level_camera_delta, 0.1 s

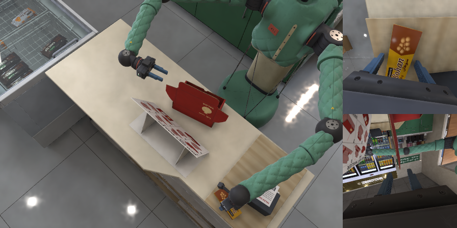R 22 1236 793, 88 0 -48, 47 9 88, 40. L 356 1471 220, 0 100 0, 83 0 55, 82. Base. Camera 1499, 5 90 43, 100 -5 0

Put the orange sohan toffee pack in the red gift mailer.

R500500500500500500500 L499500500500500500460 B500500500
